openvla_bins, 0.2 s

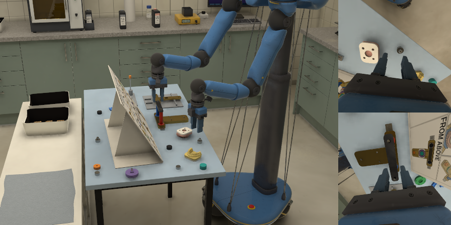R -61 -73 2366, 0 91 42, -97 10 -21, 33. L 137 77 2166, 0 90 43, 56 35 -75, 39. Base. Camera 1065, 0 -91 -42

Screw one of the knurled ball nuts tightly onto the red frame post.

117 115 149 128 113 121 89 136 140 126 127 115 122 107 128 128 128
